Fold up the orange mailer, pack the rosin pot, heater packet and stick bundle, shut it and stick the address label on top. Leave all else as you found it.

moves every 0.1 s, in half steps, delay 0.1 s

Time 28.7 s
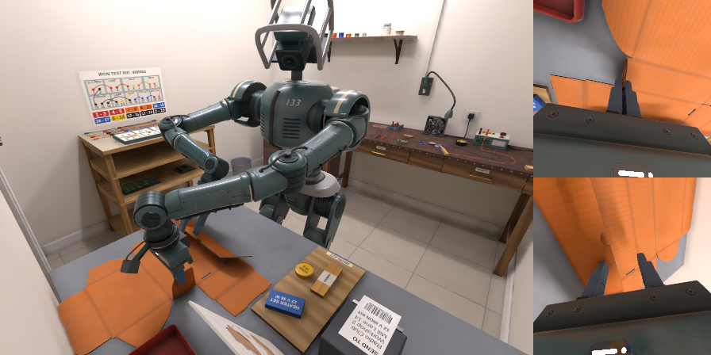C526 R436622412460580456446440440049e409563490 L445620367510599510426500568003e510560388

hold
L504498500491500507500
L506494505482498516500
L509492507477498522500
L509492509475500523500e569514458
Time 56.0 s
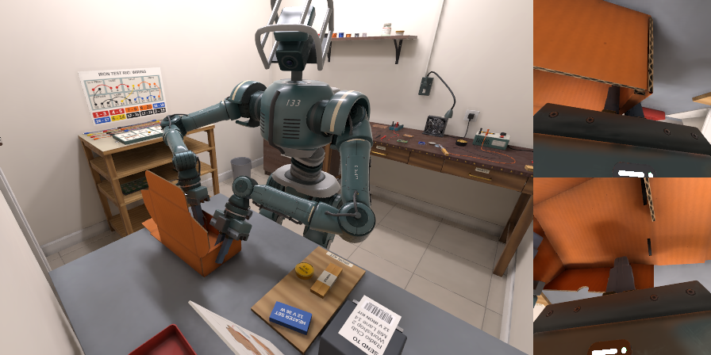C526 R440623428514596476426526562000e404564509 L462627388463582456577500436009e552592382

R452416513489504505500
R425436536488502499500
R407464558489500495500
R391482568489502491500
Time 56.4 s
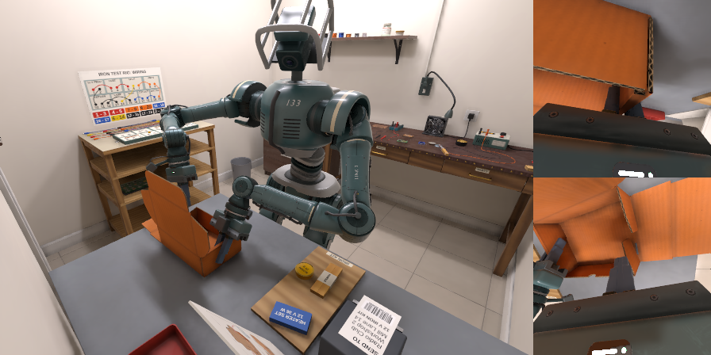C526 R427609435514594468427531561000e401558525 L462627388463582456577500436009e551592383

R388490564489500491500e510484604 L500518498495498506500
R385508553491500489500e512488574 L500518498504498517500
R384526543491500487500 L502518496513498526500
R392542532493498487500 L500518498509498523500
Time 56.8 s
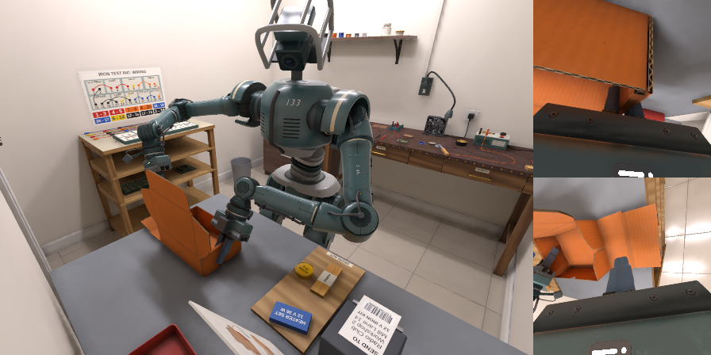C526 R403610447521590461431542559000e403556541 L463627388458582461577509437009e556592382

R405552523493498487500
R437566507493498489500 L498516500
R471574491493500491500
R507558473495500493500
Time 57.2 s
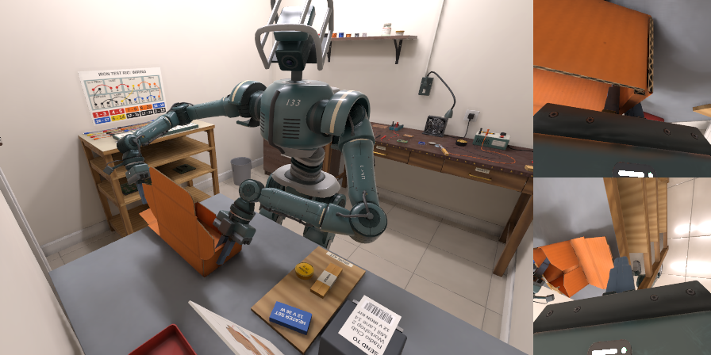C526 R389623449529585457434551556000e404562539 L463627387455581463576513437009e558591382

R528534463494502495500
R539502462490504497500
R538476468486506498510
R527464479480508498509
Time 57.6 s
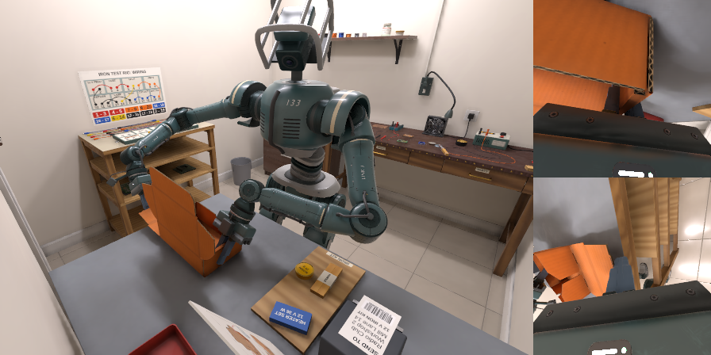C526 R394624443530582450437556554004e404564538 L463627387456581462577513437009e558592382

R526468481476510497519 L496518502493500505500
R522470482474514495500 L494518501486500496500
R527468479473514493528 L494518501477500487500
R529470475476514495500 L496518500481498490500
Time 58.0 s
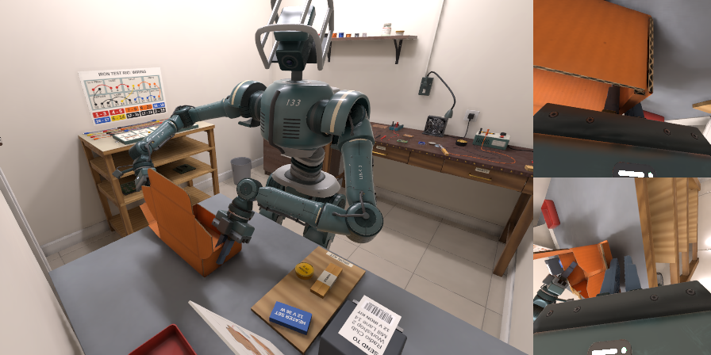C526 R399617439527570434443567548012e406564545 L463627388461582458577504436009e553592382

R531472471480512496540
R536478466484508496500
R543484461488504497529
R549488457
